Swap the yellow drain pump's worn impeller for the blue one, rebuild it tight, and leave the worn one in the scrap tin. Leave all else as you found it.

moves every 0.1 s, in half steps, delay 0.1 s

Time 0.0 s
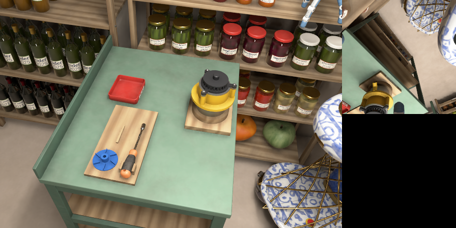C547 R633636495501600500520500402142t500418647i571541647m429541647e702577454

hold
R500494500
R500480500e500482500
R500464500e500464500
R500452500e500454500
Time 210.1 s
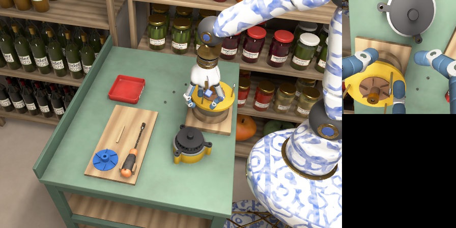C547 R531671425500600500424500565048t500465647i526515646m473515647e588560392

R516500531500590500500t500512496i482490493m518490493
R516500531500590500500t500504500i499499500m501499500
R516500531500588500500t500509498i492495497m509495497
R516500531500588500500t500517494i484490491m517490491
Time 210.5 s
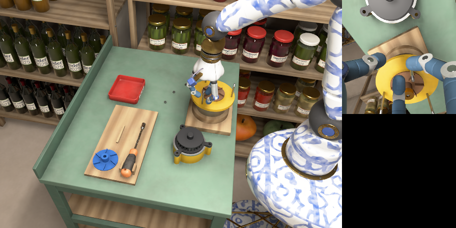C547 R534671432500600499479501598031t500473645i518511644m481511645e587561393

R516500531500590500500t500499501i506503502m494503502
R514500530500590500500
R516500528501588498500
R517500529501588498500
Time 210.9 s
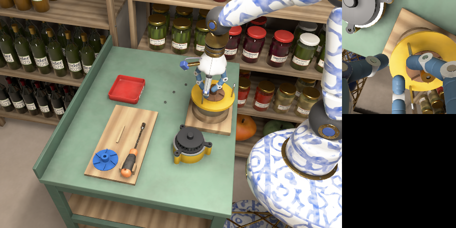C547 R537671438500600499543500590035t500473646i522512646m478512646e586561394

R516500531502588501500
R516500531502590501500
R516500531500590500500
R516500531500590500500
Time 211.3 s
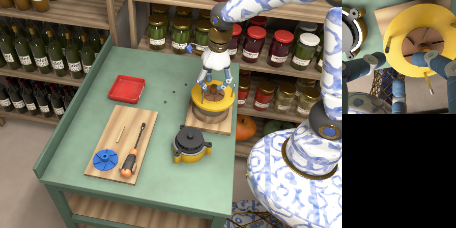C547 R541671445500600500589500545040t500472646i524514646m476513647e585561395

R516500531500588500500
R516500528500586500500
R514500527500580500500
R511500524500570500500
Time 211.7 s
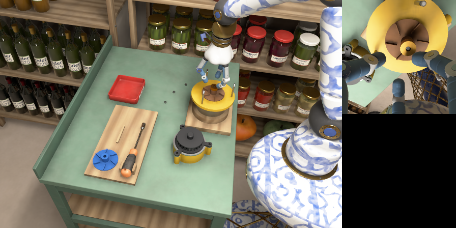C547 R544671451500600500599500484040t500472646i524514646m476513647e583562397

R509500518500550500500
R505500509501530498500
R502500504501514498500
hold
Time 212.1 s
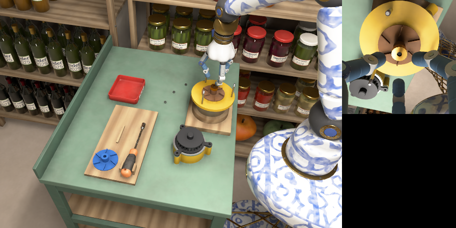C547 R545671454501600500591499459040t500472646i524514646m476513647e582563397

hold
R500508500
R500516500
R500526500
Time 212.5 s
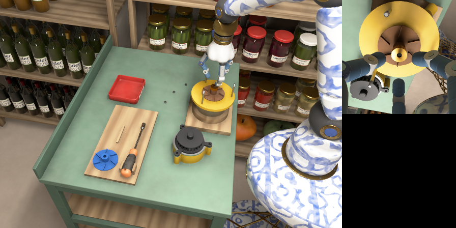C547 R545673454501600500591499459040t500472646i524514646m476513647e581563398

R500532500
R500534500500498503500e492508516
R502532501
R502522501
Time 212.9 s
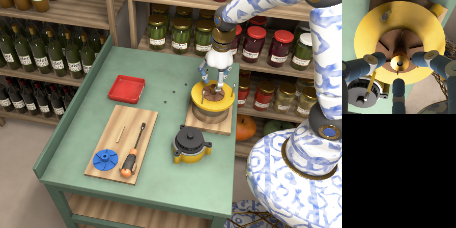C547 R545680454500600500591500460040t500472646i524514646m476513647e578565401

R500514500
hold
hold
hold
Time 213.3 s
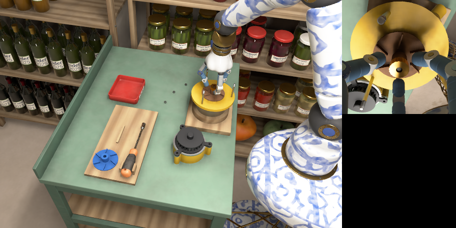C547 R545682454500600500591500460040t500472646i524514646m476513647e578565401

Rt500504500i496498500m505498500
hold
Rt500504500
Rt500504500i496498500m505497500
Rt500504500i496498500m504497500
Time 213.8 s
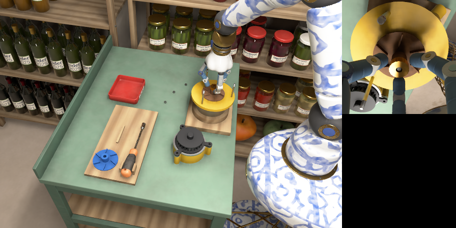C547 R545682454500600500591500460031t500476646i521512646m480512647e578565401

Rt500504500m504497500
Rt500504500i496498500m501500500
Rt500504500i496498500
R500500500t500502500i501500500
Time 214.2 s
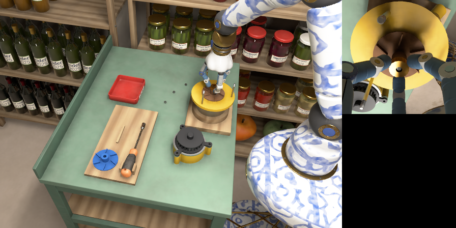C547 R545682454499600500591500460024t500481647i517510647m482511647e578565401

Rt500503498i495497497m508495496
Rt500507497i490494495m513492494
Rt500508496i488493494m514492493
R500500500501474498500m512493494
R500498500501426498500t500508496m512493494
R500498500500392500500i489495494m513493494
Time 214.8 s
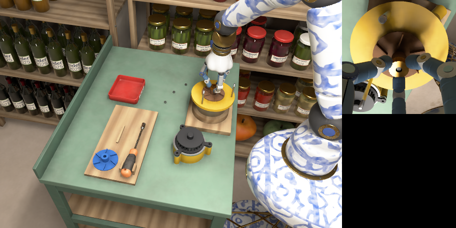C547 R545682454500600500596500473021t500482646i516509646m484509646e578565402

R500498500500380500500t500509496i488494494m514493493
R500498500500378500500t500511495i486493493m516492492
R500498500501376498500t500512495i485492492m517491491
R500498500501376498500
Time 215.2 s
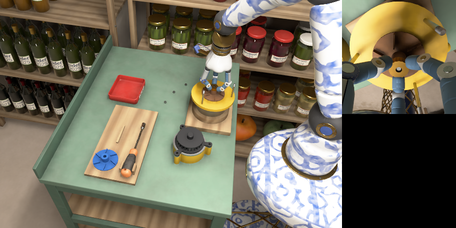C547 R545682454500600500583500557020t500482646i516509646m484509646e581565404

R500498500500378500500
R502498501500378500500
R502498501500378500500
R500498500500378500500e519500515
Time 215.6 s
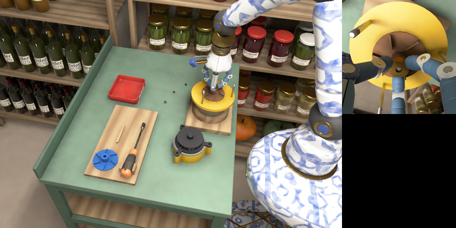C547 R545682454500600500507500600020t500482646i515509646m484508646e584565406

R502498501500378500500
R502498501501378498500
R502498501501378498500
R500498503500378500500
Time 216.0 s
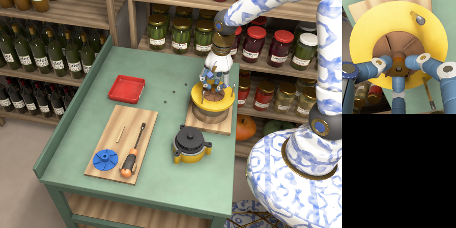C547 R545682453500600500427500568020t500482646i516509646m484509646e587565409

R500498503500378500500
R499498502500378500500
R499498502500378500500
R499498502500376500500
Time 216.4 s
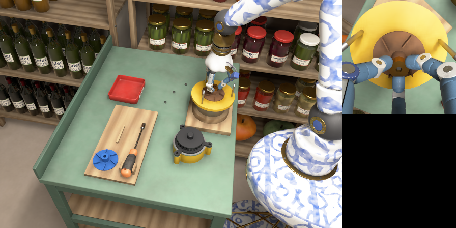C547 R545682453500600500401500486020t500482646i516508646m484509646e590565412

R499498502502376501500e520502516
R499498502502378501500
R499498502501378498500
R499498502501378498500
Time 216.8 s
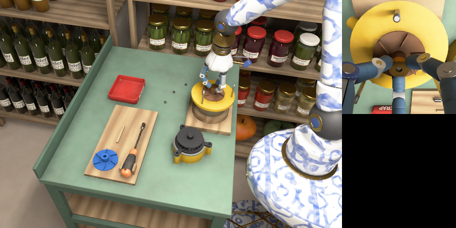C547 R546682454500600500450500414020t500482646i516509646m484509646e594566415

R499498502500378500500
R499498502500404500500
R497498500500452500500
R498498499500486500500
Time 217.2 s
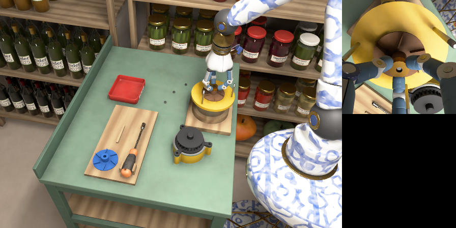C547 R545682454500600500523500403020t500483646i516509646m484509647e596567418

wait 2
Rt500506497i492496496m509495496
Rt500501500i499500500m501500500
Rt500499500i501500500m499500500
Rt500498500i501501500m499501500
Rt500498499i501501499m498501499
R500500500t500498499i502501499m498501499
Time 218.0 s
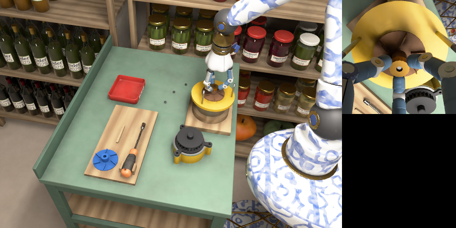C547 R545681454500600500525500403026t500480646i519510646m482510647e596567417

Rt500496500i504502500m496502500
Ri504502500
Rt500497501i502502501
hold
R500500500500526500500
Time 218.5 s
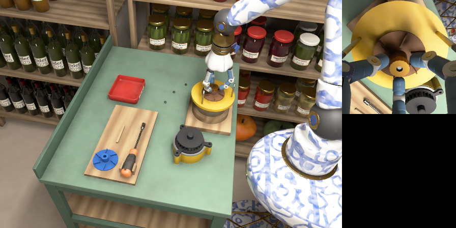C547 R545681454500600500525500403033t500476646i522513646m479512647e596567418

R500500500500574500500t500499500
R500500500500610500500
R500500500500622500500
R500500500499622502500
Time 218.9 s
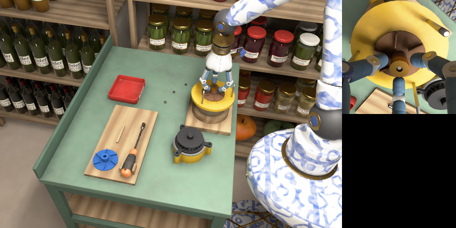C547 R545681454500600500468500405034t500475647i522513647m479512647e593566415

R500498500499622502500
R500498500500622500500e489498488
R500500500500622500500
R500500500500622500500
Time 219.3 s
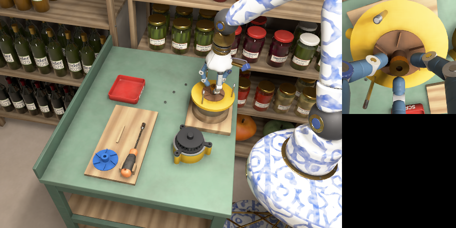C547 R545681454500600500406500466034t500475647i522513647m479512647e590565412

R500500500499622502500
R498500499499622502500
R500500500499622502500
R500498500500622500500
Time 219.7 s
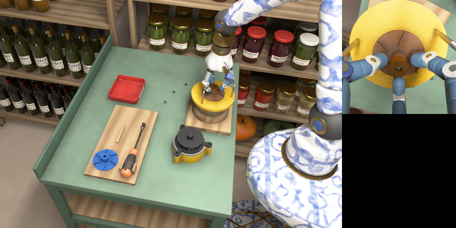C547 R545682454500600500415500552034t500475647i522513647m479512647e587565409

R500498500500622500500
R500500500500622500500
R500500500499622502500
R500500500499622502500
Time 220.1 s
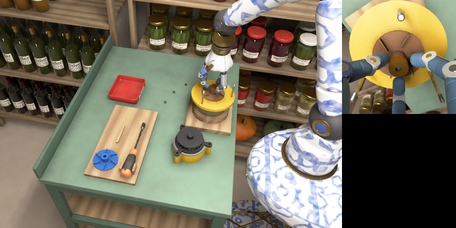C547 R545681454500600500487500599034t500475647i522513647m479512647e584565406

R500500500499622502500
R500500500500622500500
R500500500500622500500e491500492
R500500500500622500500
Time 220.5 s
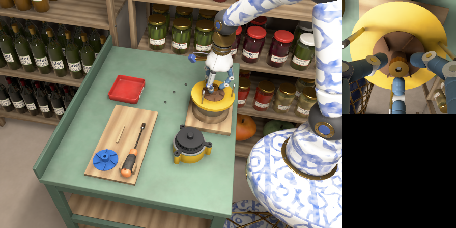C547 R545681454500600500569500572034t500475647i522513647m479512647e581565404

R500500500499622502500
R500498500499622502500
R500500500500622500500
R500500500500596500500
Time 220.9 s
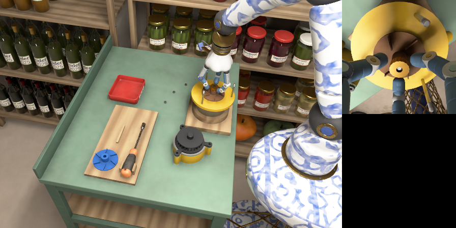C547 R545681454499600500600501491034t500475647i522513647m479512647e578565402

R500500500500548500500
R501500498500514500500
hold
hold
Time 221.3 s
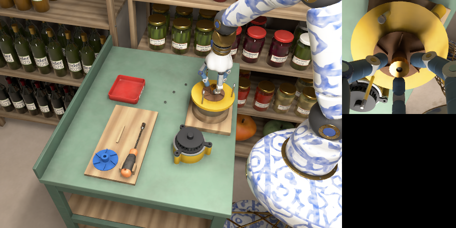C547 R545682454500600500591500459034t500475647i522513647m479512647e577565401

Rt500505500i495497500m505498500
hold
Rt500505500i495497500m505497500
Rt500505500i495497500m505497500
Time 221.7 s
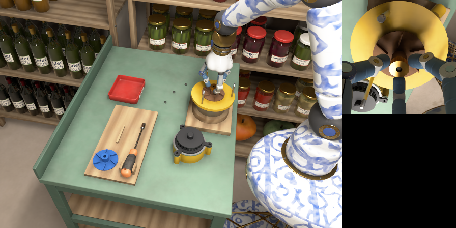C547 R545682454500600500591500459025t500479647i518511647m483510647e577565401

Rt500505500i495497500m505497500
Rt500503499i496497498m504497498
Rt500507496i490494494m510494494
R500500500t500512493i484490490m516491490
R499500502500472500500t500513493i483491490m517491490
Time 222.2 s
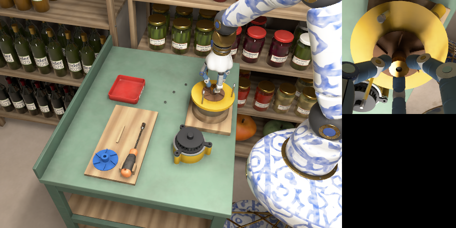C547 R545682454500600500591500459021t500481646i516509647m484509647e577565401

R500498500500426500500t500512494i484491491m516491491
R500498500501392498500
R500498500501378498500
R500496500500376500500
